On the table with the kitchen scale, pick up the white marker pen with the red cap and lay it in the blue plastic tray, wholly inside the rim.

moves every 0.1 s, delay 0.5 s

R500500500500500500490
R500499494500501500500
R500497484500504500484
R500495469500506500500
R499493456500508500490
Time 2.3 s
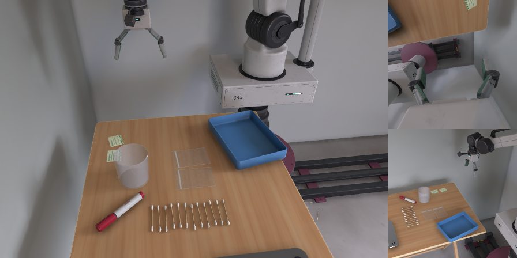C537 R461602481500600500401500487126e560487536

R499492445500510500500
R500491437500511500489
R500492432500512500500
R500493430499512500489
R499495430499513500500
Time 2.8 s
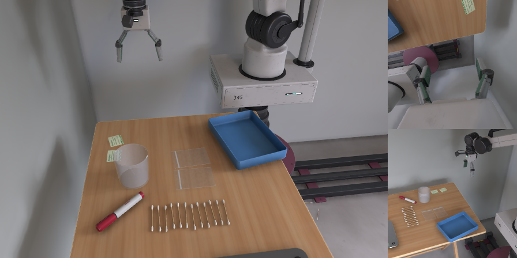C537 R461600473500600500400500493102e558487534

R499496430499513500490
R499498430499514500500
R500500429499514500490
R500503430499515500500
R500506429499515500489
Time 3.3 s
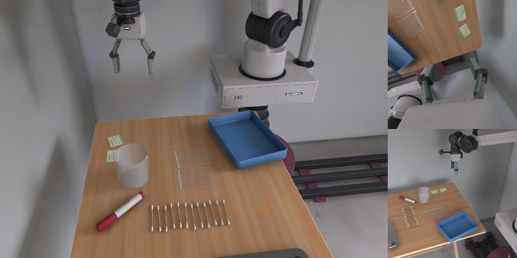C537 R460597445500600501400500510082e549491523

R499510430499514500500
R499514431499514500489
R499520433499514500500
R500526435499514500500
R500533439500513500500
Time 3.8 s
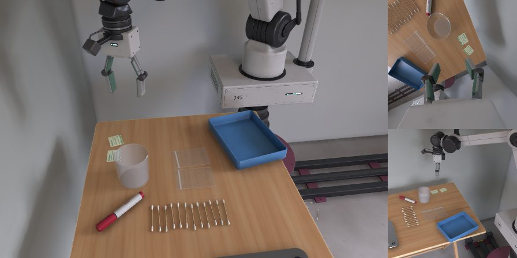C537 R460597416500600501405500531060e540498506

R500541444500512500500
R500549453499512500500
R500556462499511501500
R500555474499510501500
R500550484500509500500
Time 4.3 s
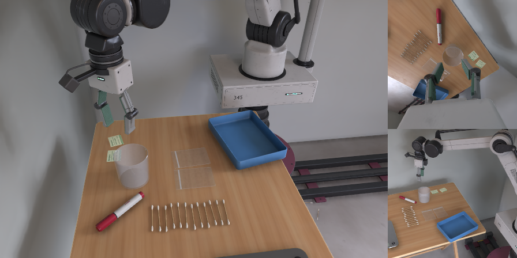C537 R459604390500600500412500547049e533508491

R500539492500507500500
R499528497
R500517499499502500500
hold
hold
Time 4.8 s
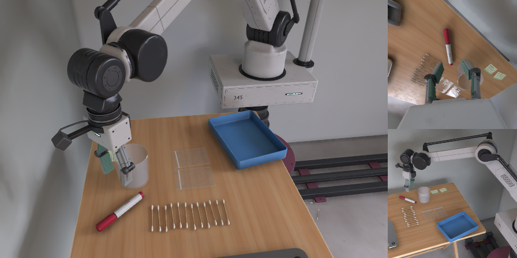C537 R459627372500600500422500562049e526525472

R500500500
hold
hold
R500508497
R500517494500499500495
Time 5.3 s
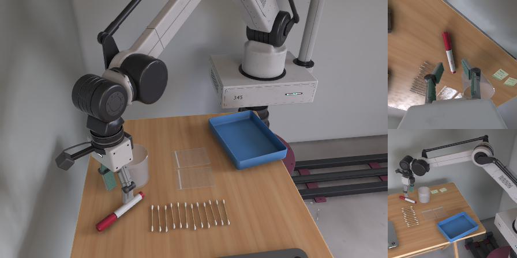C537 R459635372500600500424500565049e525528470

R500527492
R500529493500499500492
R499526496
R500520498
R500512500
R500505500
hold
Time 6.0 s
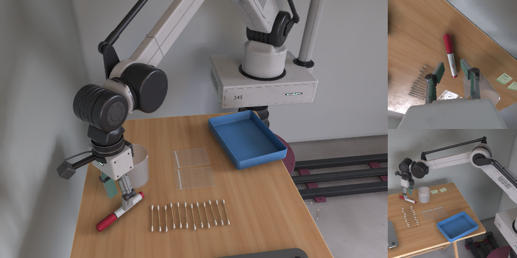C537 R459641370500600500424500565042e524531468

R500500500500500500467
hold
hold
hold
hold
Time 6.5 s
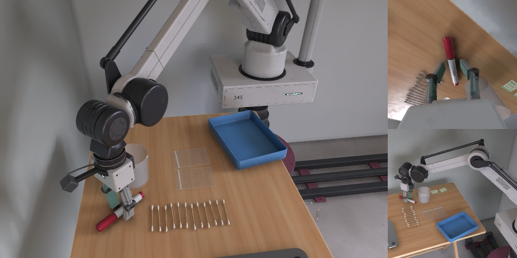C537 R459647369500600500424500565040e522535466

hold
R500498500
R500492500
R500483500
R500471500
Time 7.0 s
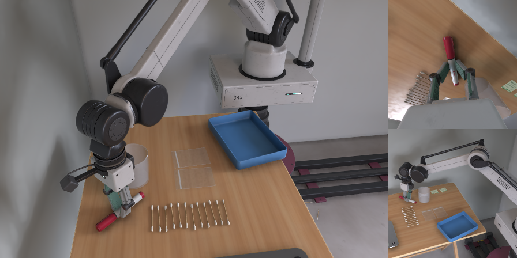C537 R459647369500600500424500564017e522535466

R500461500
R501454501
R501452501
R501458502
R501467501
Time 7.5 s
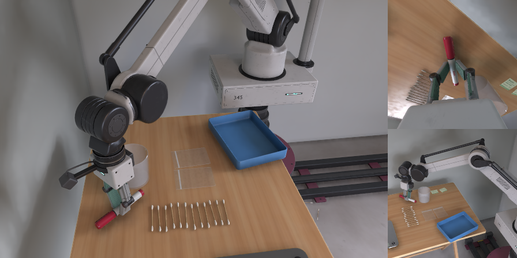C537 R459642369500600500424500565016e523533467

R501480501
hold
hold
hold
R508497507500497500500
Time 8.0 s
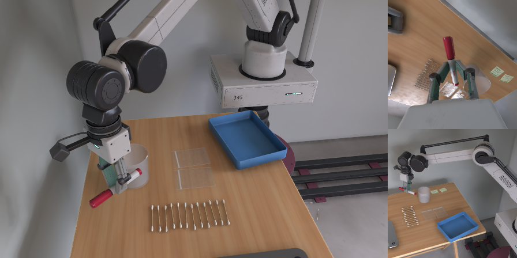C537 R459626369500600500424500564016e526527471

R517494514500493500500
R528492524500489500500
R536491530501487500500
R543493536501486500500
R549493540501485500500
R552495543501483500500
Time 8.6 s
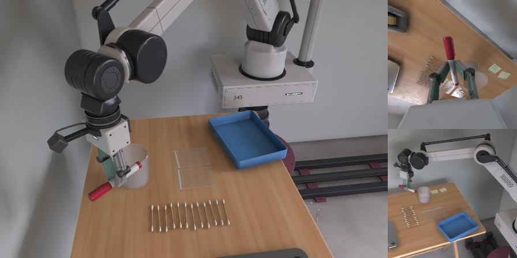C537 R461622370500600500423500563016e528523474

R553497544501482499500
R553499544501481499500
R553500544500481499500
R553501545500480499500
R553503544501480499500
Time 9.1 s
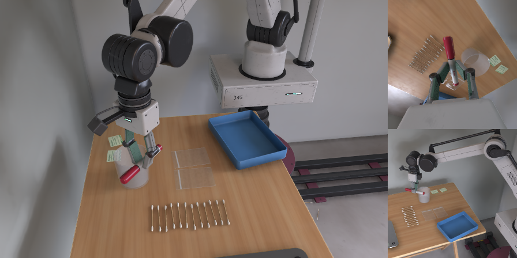C537 R475619382499600500413500549016e536511483

R552505544501480500500
R552506544501480500500
R552508544500480500500
R552510544501481499500
R552514543501482499500
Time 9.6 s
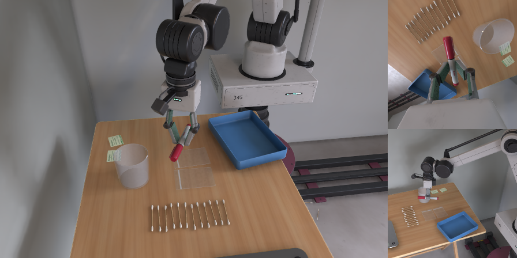C537 R500618402500600499402500521016e552496502

R551517542501483499500
R549524541500484499500
R545530538500486499500
R535537530500488499500
R525541521501490500500
